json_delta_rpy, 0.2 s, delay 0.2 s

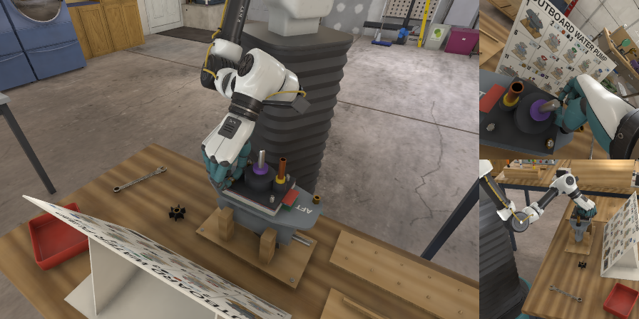R 429 -446 194, 0 0 -100, 44 -90 0, 3, tips 17 34 106, 18 60 109, 7 43 74, -10 40 66, -21 39 59. Base. Camera 797 -609 562, -71 35 -61, 44 90 1

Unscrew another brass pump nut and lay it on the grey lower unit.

{"arm": {"position": {"x": 0.7, "y": -0.6, "z": 0.7}, "rotation": {"roll": 0.0, "pitch": -0.1, "yaw": 20.5}, "grip": 0.00, "thumb": {"thumb_x": 1.3, "thumb_y": 10.9, "thumb_z": -5.3}, "index": {"index_x": 2.2, "index_y": -8.4, "index_z": -5.9}, "middle": {"middle_x": 0.0, "middle_y": 0.0, "middle_z": -2.0}, "ring": {"ring_x": 0.0, "ring_y": 0.0, "ring_z": -3.0}, "little": {"little_x": 1.0, "little_y": 0.0, "little_z": -2.2}}}
